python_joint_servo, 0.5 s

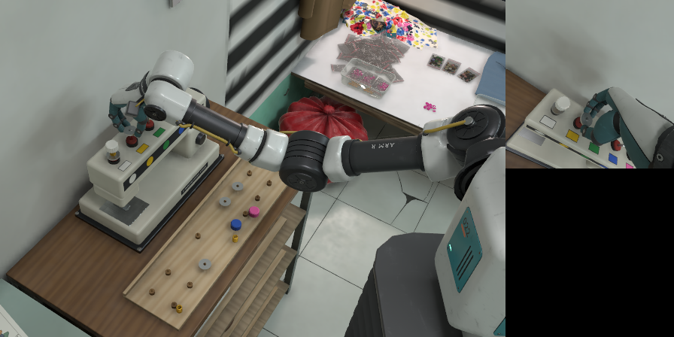R joints 50 19 64 0 -79 20, 641 -442 261, 0 0 -100, 86 -50 0, 21, tips 15 29 124, 24 66 125, 6 64 125, -10 43 56, -22 41 51. Torso joints 390. Base. Camera 439 495 1207, -5 -66 -75, -100 0 7
arm.servo_j([0.874, 0.329, 1.112, 0.008, -1.374, 0.347])
arm.gripper.move(0.021)
arm.move_thumb(0.015, 0.029, 0.124)
arm.move_index(0.024, 0.066, 0.125)
arm.move_middle(0.006, 0.064, 0.125)
arm.move_ring(-0.010, 0.043, 0.056)
arm.move_little(-0.022, 0.041, 0.051)
torso.move(0.390)
base.move(0.000, 0.000, 0.000)

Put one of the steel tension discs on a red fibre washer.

arm.servo_j([0.856, 0.328, 1.104, 0.009, -1.350, 0.352])
arm.gripper.move(0.006)
arm.move_thumb(0.015, 0.038, 0.122)
arm.move_index(0.023, 0.062, 0.124)
arm.move_middle(0.006, 0.060, 0.123)
arm.move_little(-0.021, 0.042, 0.052)
